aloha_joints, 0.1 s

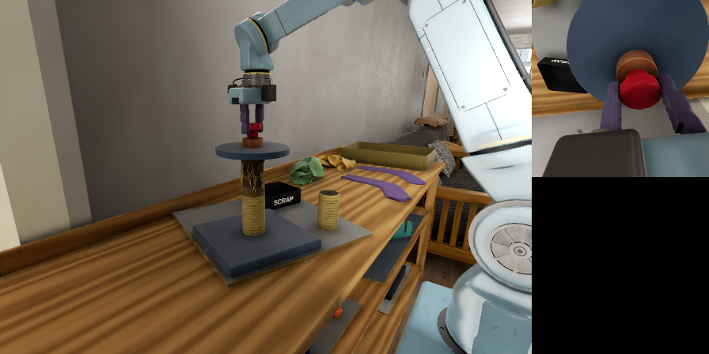R joints 13 22 10 87 -29 86 151, 559 -50 295, -1 0 -100, -3 100 0, 40. Torso joints 434. Camera 128 489 361, 58 -77 -26, -80 -60 0
[0.230, 0.376, 0.179, 1.510, -0.505, 1.508, 2.627, 0.55, 0.434]

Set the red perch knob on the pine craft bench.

[0.236, 0.378, 0.189, 1.507, -0.511, 1.510, 2.561, 0.43, 0.434]
